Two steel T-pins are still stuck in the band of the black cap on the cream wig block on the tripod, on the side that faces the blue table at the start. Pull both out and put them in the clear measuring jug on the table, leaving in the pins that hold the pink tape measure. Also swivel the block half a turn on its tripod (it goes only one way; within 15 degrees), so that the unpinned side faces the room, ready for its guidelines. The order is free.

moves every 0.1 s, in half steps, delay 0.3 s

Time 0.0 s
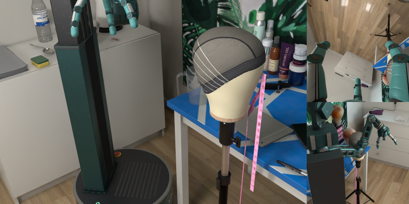C530 R465573474508591460588512545148t500416653i573542653m427542653e471580536

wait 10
R500502500
R500508500e500510500
R500518500e500518500
R500526500e500528500
R500534500e500536500
R500542500e500542500
R500548500e499548502
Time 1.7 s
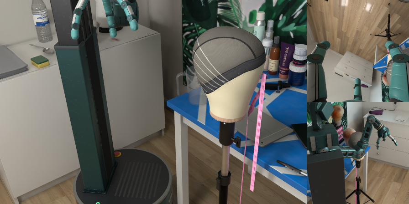C530 R465575474508591460588512545148t500416653i573542653m427542653e471582536

R500552500e500552504
R501546503e501546503
R501540503e500540500
R500540500e500540500
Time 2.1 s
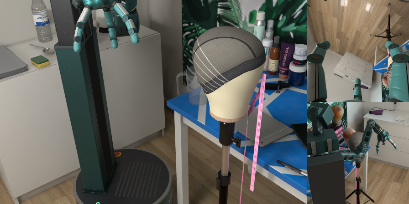C530 R465583473508591460588512545148t500416653i573542653m427542653e471592536

R500542500e500542500
R500542500e500542500
R500540500e500540500
R500538500e500538500
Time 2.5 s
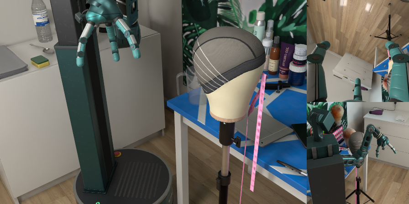C530 R465594474508591460588512545148t500416653i573542653m427542653e471601536

R500536500e500538500
R499540502e500540500
R499540502e500540500
R500538500e500540500
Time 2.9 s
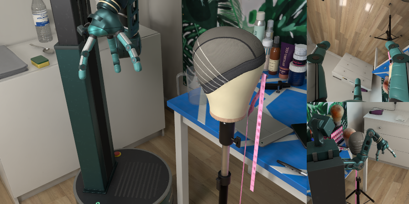C530 R465603473508591460588512545148t500416653i573542653m427542653e471610537

R500540500e500540500
R500540500e500540500
R500540500e500540500
R500540500e500540500
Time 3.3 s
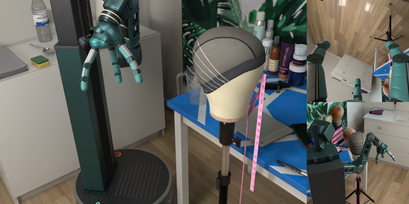C530 R465612474508591460588512545148t500416653i573542653m427542653e471619536

R500540500e500540500
R502538501e500538500
R502536501e500538500
R500536500e500538500
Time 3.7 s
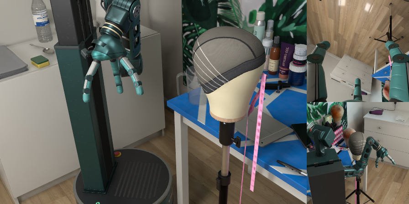C530 R465621474508591460588512545148t500416653i573542653m427542653e471628537

R500536500e500538500
R500538500e500540500
R499540502e500540500
R499536502e501536498
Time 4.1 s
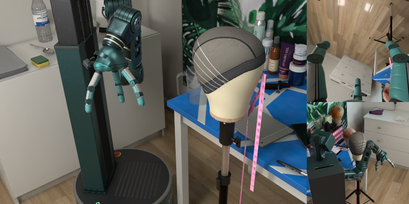C530 R466629474508591460588512545148t500416653i573542653m427542653e471636537

R500526500e500528496
R500516500e502520496
R500508500
hold
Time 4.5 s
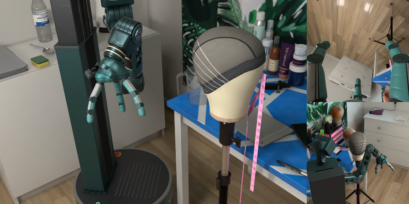C530 R465637474508591460588512545148t500416653i573542653m427542653e471645536

hold
hold
hold
R511506505496498498500t500504500i497498500m503498500
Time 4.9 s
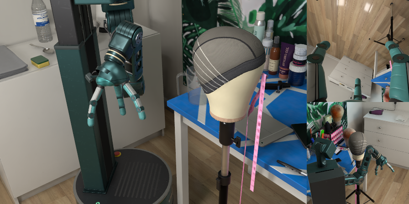C530 R465640474508591460588512545148t500416653i573542653m427542653e471647536

R523514512490498493500t500509500i492495500m508495500
R540526522484496488500t500511500i490494500m510494500
R558540531477494484500t500510500i491495500m509495500
R574550539470492479500t500507500i491495500m509495500
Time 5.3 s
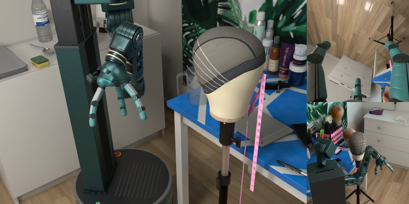C530 R467641474509590458588512546146t500419653i570541653m430541653e472648536

R583556545465490476500t500505500i491495500m509495500
R586558547464488473500t500505500i491495500m509495500
R586556547467486472500t500506500i491495500m509495500
R586556547467486472500t500508500i491495500m509495500
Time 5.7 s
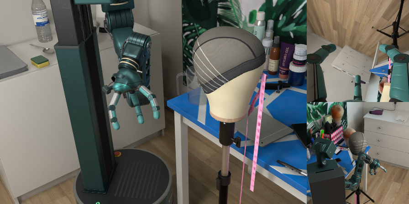C530 R481650481523578442587509548118t500431653i558533653m442533653e476663546

R585556549467484472500t500508500i496498500m504498500
R587556550469482472500t500508500i496498500m504498500
R585554549470482470500t500508500
R586556547470480470500t500502500i492495499m508495499
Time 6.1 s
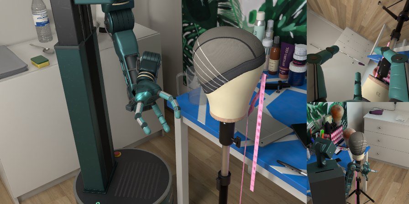C530 R501661490543554428584506554096t500440653i547527653m453527653e477685570

R584552546472478471500t500497500i499499500m501499500
R577546543478478473500t500502500
R566538537482480478500
R548526526489486486500
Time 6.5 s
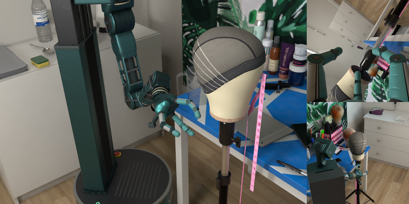C530 R521673501562526426576502565083t500446653i542524652m458524652e470696597

R529516514495490491500
R513508506497494496500
R504504502
hold
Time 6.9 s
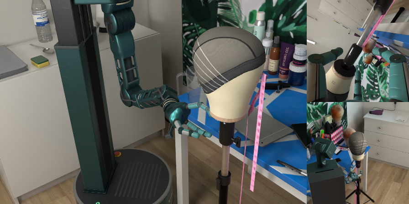C530 R534679508574509433567500574085t500449653i544525653m456525653e464698607

R500500500
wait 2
R512492488504500500500
R529484477510502498500
R546482465513502500500
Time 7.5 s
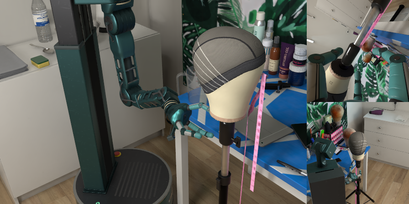C530 R535680509575507434566500575085t500449653i544525653m456525653e464699608

R555486456513500502500
R558496451508500502500
R559506449
R555510451
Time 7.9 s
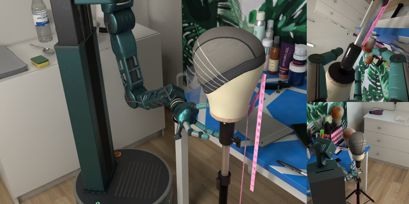C530 R542677503574512434567495574085t500449653i544525653m456525653e470697601

R553508455
R540506469500492500500
R523504485501482498500
R506502501503470499500
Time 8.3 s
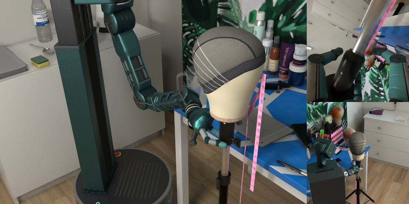C530 R555678491574514434567493574085t500449653i544525653m456525653e481692589

R497500510503462499500
R494498513503460499500
R494498513503460499500
R496498512503460499500
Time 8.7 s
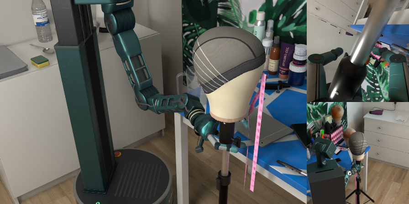C530 R560679489584514448553492584085t500449653i544525653m456525653e483690584

R498498513500460500500
R503500513500458500500t500504500
R506500514500456500500t500506500
R506498514500462500500
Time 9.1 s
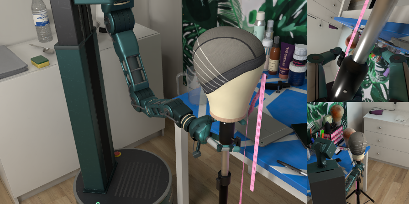C530 R558679492596514474527490596087t500445653i544525653m456525653e478689580

R507498512500472500500t500507500
R507496508500482500500t500507499
R505496507t500507499
hold
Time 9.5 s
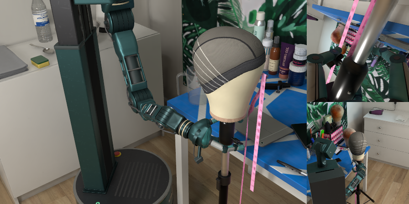C530 R558679494599514501500490599087t500446653i544525653m456525653e477686572

hold
hold
R501496503
R501496503498500499500
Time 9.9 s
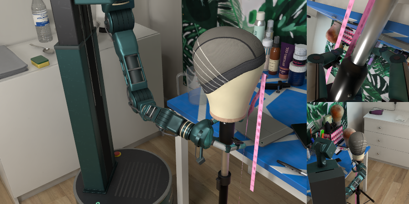C530 R559679495599514506495489599084t500450652i544525653m456525653e477684569

hold
Rt500503500
hold
hold
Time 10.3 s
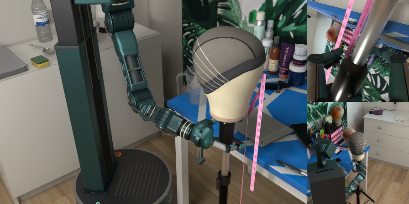C530 R559679495599514506495489599084t500450652i544525653m456525653e477684569

hold
R500498500498510499500
R501500498498520499500t500502501
R500502496497530501500t500501500
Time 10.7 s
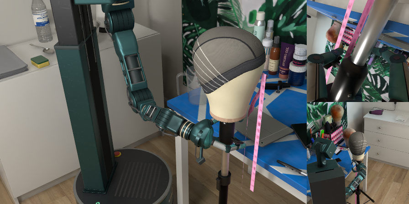C530 R559679495599514506495489599084t500450652i544525653m456525653e477684569

R497502492497540501500
R500504491497540501500t500499500
R503504490497538501500t500498500
R504502488496538503500t500498500
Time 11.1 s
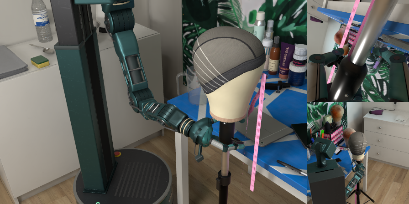C530 R559679494598514489513490599083t500452653i544525653m456525653e477687574

R504502488495538502500t500498500
R504502488495538502500
R504502488495538502500
R504498487493538501500
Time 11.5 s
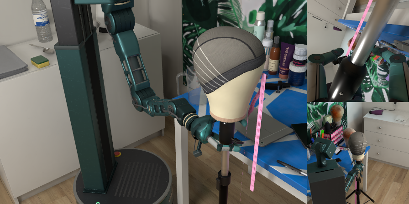C530 R559680491591514461540493591084t500450652i544525653m456525653e479690581

R503494486489538504500
R502488483483538507500
R501482485479534510500
R499474493477516515500
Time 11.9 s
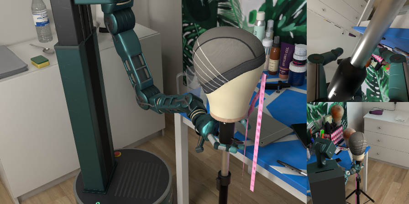C530 R560680487576513437564498577085t500449653i544525653m456525653e484690585

R497468501478496518500
R495474506483478516500
R494484513489466513500
R496490513493464505500
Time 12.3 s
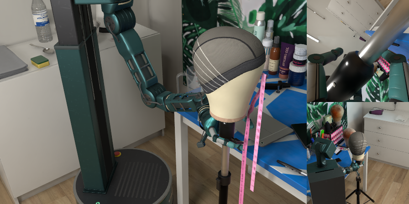C530 R560676485563509423576513564085t500449653i544525653m456525653e490688585

R496496512497468501500
R497498510500472500500
R496500509500474500500
R496500509500474500500
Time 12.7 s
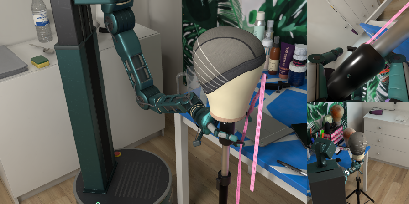C530 R559672487577509437560525576085t500449653i544525653m456525653e484690585

R497500510500474500500
R498500508500474500500
R497500505500474500500
R497502505500478500500
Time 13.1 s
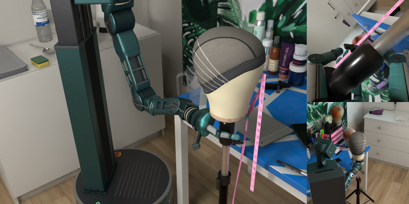C530 R559672490589509456541525588085t500449653i544525653m456525653e479691584

R499506506500484500500
R500506504500496500500
R502506501503506499500
R503506499503514499500
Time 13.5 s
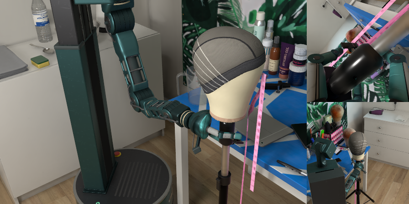C530 R558672492596508472526526593085t500449653i544525653m456525653e477690581

R504506497505518498500
R504506497506518496500
R503504495506518496500
R502508496508516497500
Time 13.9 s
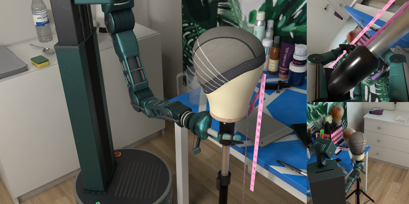C530 R558674492594509466531524592085t500449653i544525653m456525653e477691582

R502512496508512497500
R499516497508508497500
R499514497508504497500
R500512500
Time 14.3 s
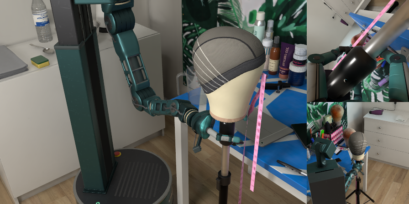C530 R559674491589508456542519589085t500449653i544525653m456525653e479691584

R500510500
hold
hold
Rt500502500
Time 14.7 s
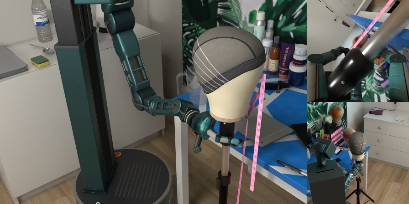C530 R559675491588507454545516588086t500448653i544525653m456525653e479691585

hold
hold
hold
hold
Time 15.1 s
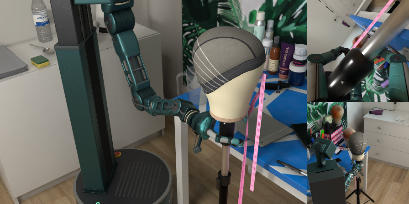C530 R559675490588507454545516588085t500448653i544525653m456525653e479691585

hold
Rt500502500
Rt500503500
Rt500503499
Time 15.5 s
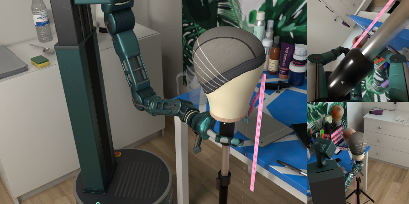C530 R559675490588507454545516588085t500448653i544525653m456525653e479691585

hold
hold
R500510500
hold
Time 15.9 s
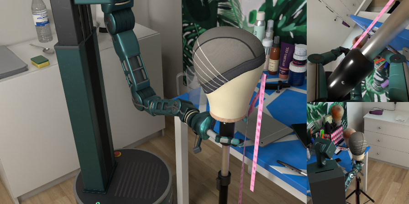C530 R559675490588507454545516588085t500449652i544525653m456525653e479691585

hold
hold
Rt500503500
hold
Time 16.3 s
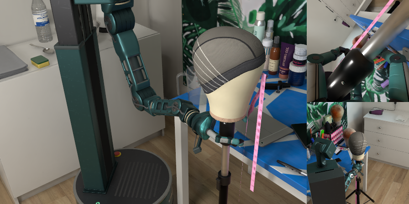C530 R559675490588507454545516588085t500449652i544525653m456525653e479691585

hold
R497504501
R494500504504504500500
R491496505506512496500
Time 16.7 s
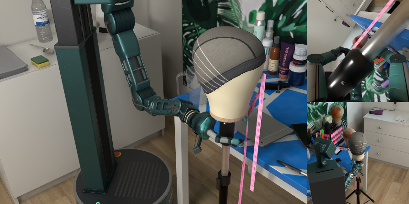C530 R559675490588507454545516588085t500449652i544525653m456525653e479691585

R488492505508520493500
R487492505511532487500
R487492505510542485500t500500501
R488494505507546486500t500499501
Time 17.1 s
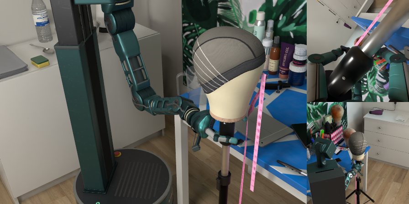C530 R558674491585507449550513585083t500451652i544525653m456525653e479692586

R490494506505548489500t500498501
R494496508503548495500t500498500
R493498510501546498500
R496498509500536500500
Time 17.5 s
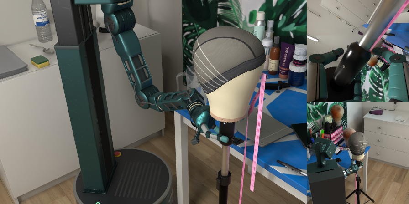C530 R554673491566503425575501566084t500451653i544525653m456525653e483692590

R497498505500524500500
R499500502500512500500
hold
hold
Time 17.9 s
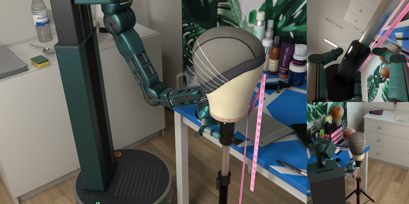C530 R552672493541503409591500541085t500449653i544525653m456525653e492689590

Rt500501500i499500500m501500500
Rt500507499i494497499m506497499
Rt500512492i490494492m510494492
Rt500512489i490494490m510494490
Rt500507495i497498500m503498500
Rt500505503i496498504m504498504
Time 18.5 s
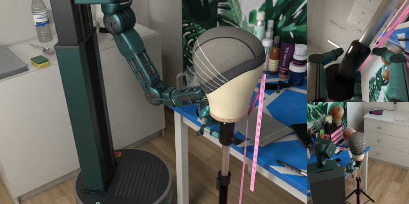C530 R552672493538503408592500538081t500451653i542524653m458525653e494688589

Rt500509503i490494502m510494502
Rt500512500i485491497m515491497
Rt500513498
R500500496500496500500t500515496i490494496m511493496
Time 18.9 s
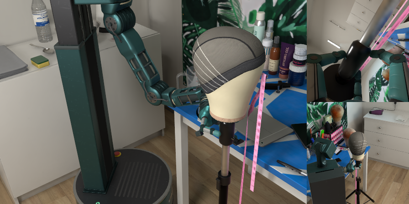C530 R551672493538503408592500538065t500459647i535520649m465520649e493688589

R499500497500490500500t500514496m509494496
R497502496502480501500i492495496m508494496
R495502497502468501500i492494496m508494496
R493502496500458500500i493494497m508494497
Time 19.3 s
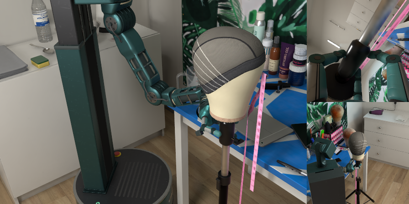C530 R552672493539503408592500539057t500458650i529517649m470517649e493688590

R493502496500452500500i493494497m507493497
R493502496500452500500i493493497m507493497
R494502495500454500500i493493497m507493497
R494502495500456500500i494493497m507492497
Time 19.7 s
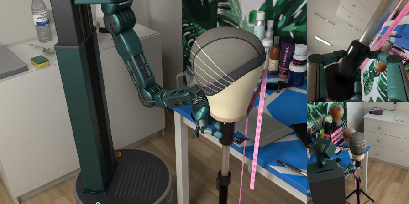C530 R551672494558503419581500558057t500458649i529517648m470517648e485692591

R494502495500462500500i494493497m507492497
R496502494500466500500i494492497m506492497
R496502494500470500500i494492497m506491497
R496502494500470500500i494492498m506491498
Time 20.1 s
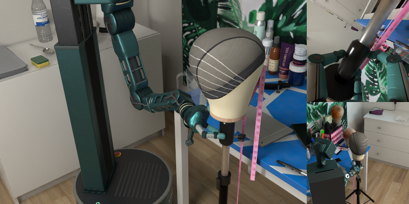C530 R550672494582503443557500582057t500458649i529517648m470517648e476694591

R497502492500472500500i495491498m506491498
R497502492499470502500i495491498m506491498
R497502492499468502500i495491497m506491497
R498502490500464500500i495491497m505491497
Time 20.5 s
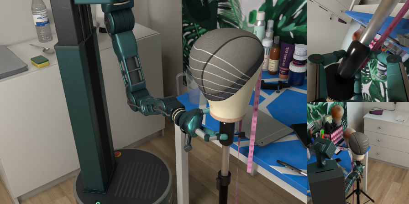C530 R550672495593503464536500593057t500458649i529517648m470517648e473693587

R498502490500460500500i490494497m510494497
R498502490499456502500
R499502488499454502500
R499502488500454500500
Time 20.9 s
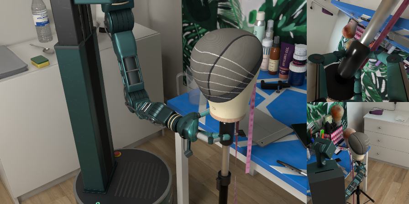C530 R549672495599503487513500599057t500458649i530517648m470517648e472690579

R501502489500458500500
R500500491499468502500
R501500494499480502500
R503500495498490499500
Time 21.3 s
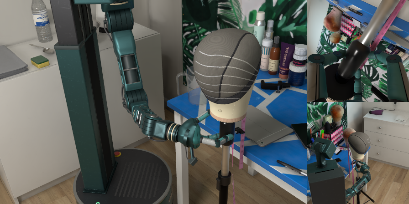C530 R548672495598503520480500598057t500458649i529517649m470517649e472681563

R503500495498496499500
hold
hold
hold
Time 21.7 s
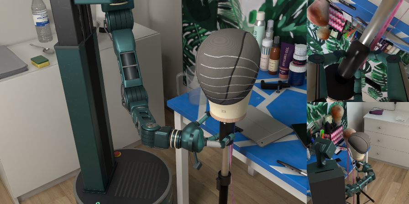C530 R548672494593503537463500593057t500458649i529517649m470517649e473673554

hold
hold
Rt500511497i492495497m508495497
Rt500504499i497498499m503498499
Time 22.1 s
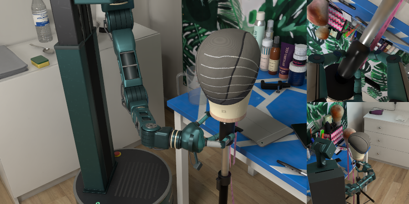C530 R547672494593503537463500593057t500458649i530517649m470517649e473673553

Rt500500501i500500501m500500501
Rt500499502i501501502m499501502
Rt500499503i501501503m499501503
Rt500499502
